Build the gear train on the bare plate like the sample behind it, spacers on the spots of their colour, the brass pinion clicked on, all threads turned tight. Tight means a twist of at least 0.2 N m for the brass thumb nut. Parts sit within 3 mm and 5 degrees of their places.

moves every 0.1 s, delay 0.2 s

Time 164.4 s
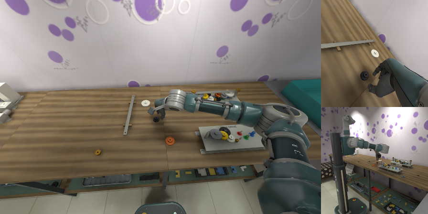C548 R501630359500600499452500588016t515525625i515569625m506543574r490540566l478539560e593573306

hold
R499501499
hold
hold
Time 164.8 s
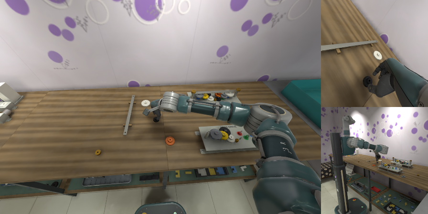C548 R498635361500600500452500588016t515525625i515569625m506543574r490540566l478539560e587576309

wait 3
R499505499
R498511499
R498513499500500499500
R498511499t500503500i500498500
R499507499t500506500i500495500
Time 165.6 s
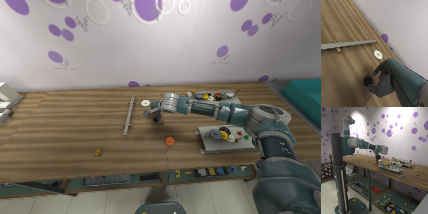C548 R497637361500600500452500588016t515525625i515569625m506543574r490540566l478539560e587577309

hold
R500500499t500505500i500495500
Rt499505500i500495500
R499500499i500495500
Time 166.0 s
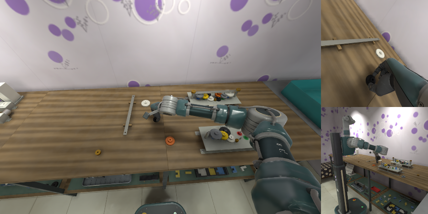C548 R497640361500600500452500588009t515530625i515565625m506543574r490540566l478539560e586579309

Ri500499500
Rt501504498i501495498l501500499
Rt501509497i501491497m500500498r500500498l501500498
Rt502512496i502487496m500500497r500500497l501500497
